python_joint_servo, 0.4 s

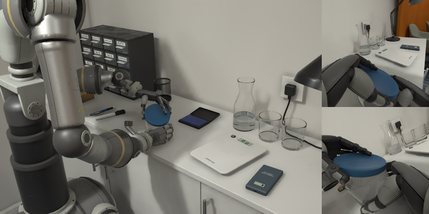R joints -11 19 -21 83 -138 -20 -135, 448 -152 28, 64 69 -34, 76 -64 15, 81, tips 11 -3 105, 19 92 101, 4 89 105, -10 86 102, -23 84 88. L joints 24 9 -48 83 55 -41 4, 448 -151 94, -27 -57 -78, -81 58 -14, 81, tips 17 9 103, 17 -75 108, 1 -94 105, -9 -85 103, -23 -83 88. Torso joints 297. Camera -360 -1010 658, 63 65 -41, 70 -71 -5
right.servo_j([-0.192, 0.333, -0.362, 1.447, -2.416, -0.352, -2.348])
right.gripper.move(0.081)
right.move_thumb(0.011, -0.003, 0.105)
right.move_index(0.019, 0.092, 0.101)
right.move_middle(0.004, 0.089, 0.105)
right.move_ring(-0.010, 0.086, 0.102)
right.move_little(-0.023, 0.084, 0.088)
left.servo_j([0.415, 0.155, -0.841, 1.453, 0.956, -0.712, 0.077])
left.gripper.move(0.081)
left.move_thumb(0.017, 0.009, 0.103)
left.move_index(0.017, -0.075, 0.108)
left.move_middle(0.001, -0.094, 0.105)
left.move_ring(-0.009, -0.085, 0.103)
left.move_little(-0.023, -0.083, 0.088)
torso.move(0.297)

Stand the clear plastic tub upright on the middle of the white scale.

right.servo_j([-0.194, 0.329, -0.358, 1.445, -2.417, -0.353, -2.353])
right.gripper.move(0.066)
right.move_thumb(0.012, 0.040, 0.101)
right.move_index(0.019, 0.076, 0.105)
right.move_middle(0.003, 0.064, 0.105)
right.move_ring(-0.010, 0.082, 0.103)
left.servo_j([0.414, 0.250, -0.797, 1.607, 0.968, -0.796, 0.141])
left.gripper.move(0.064)
left.move_thumb(0.011, -0.025, 0.103)
left.move_index(0.013, -0.063, 0.108)
left.move_middle(0.007, -0.058, 0.104)
left.move_ring(-0.009, -0.079, 0.104)
